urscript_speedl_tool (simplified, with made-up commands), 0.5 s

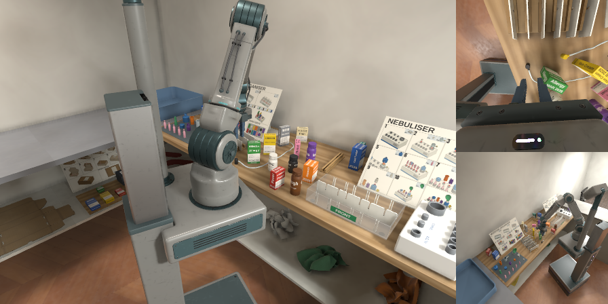R 39 502 1120, 0 100 1, 83 -1 56, 22. Base. Camera 1450, -1 46 89, 100 2 0

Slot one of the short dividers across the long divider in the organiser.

speedl(in_tool([0.226, -0.059, 0.038, 0.01, 0.00, 0.08]), a=5)
rq_move(203)
set_base([0.000, 0.000, 0.000])
